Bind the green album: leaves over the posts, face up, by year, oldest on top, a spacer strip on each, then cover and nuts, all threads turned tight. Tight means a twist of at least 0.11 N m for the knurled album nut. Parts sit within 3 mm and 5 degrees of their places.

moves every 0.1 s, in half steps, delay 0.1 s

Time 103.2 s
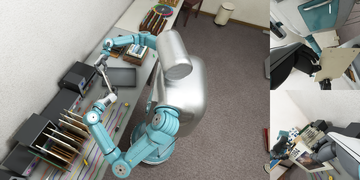C556 R460704411543530415410523462000t515538624i524553626m506553625e527692490 L473700377487539591411536472017t515469625i524437625m507436626e496717279

hold
hold
Li499500500
hold
L500498496
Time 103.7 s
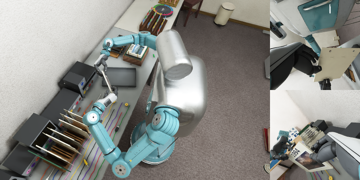C556 R460703411543530415410523462000t515538624i524553626m506553625e527692490 L473700377487539591411536472019t515470625i524436625m506436626e496717279

L503494485
R501500502501502497500 L505488472
R502504504501504493500 L506482460
R501508511500506487500 L500484459498498501500t500498499m500501499
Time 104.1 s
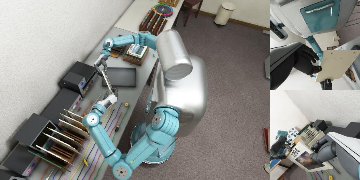C556 R460704412543530415410524463000t515538624i524553626m506553625e527692490 L473698373487539591411536472019t515470625i523436625m506436626e497716277

R503512519498508480500 L495494469497496499500t501493499i500502500m500503499
R504516525498512476500 L484502470494490497500t500498500i501500500m500501500
R505520531498516471500 L472504461491484496500t501495499i500502499m500503499
R505522534498516467500 L463506448486478496500t500502500i500501500m500501500e519468451
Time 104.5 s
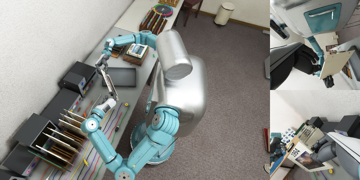C556 R461706416541523412412538470000t515538624i524553626m506553625e530692492 L471697365483542589413536466014t515466624i524437625m506437625e500713271

R505522534497516465500 L456506435484472495500
R505522531498516467500 L450508429481470494500
R506522533500518466500 L449508427481470494500
R506522533500516466500i497491496m500494498 L448508428483470493500
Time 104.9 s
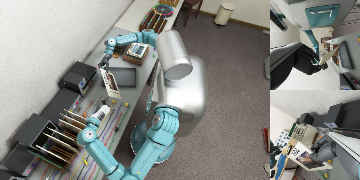C556 R461711423534512407421558479000t515538624i524553626m506554625e534691495 L461699351468554578423533445015t515468624i524438625m506438625e504706260

R506522533498516467500 L449508430483470493500e522456461
R506520533498516467500 L449508430481470494500e518454465
R506520533500518466500 L450508429481470494500e516456471
R506522533500516466500 L450508434484472495500e513462477
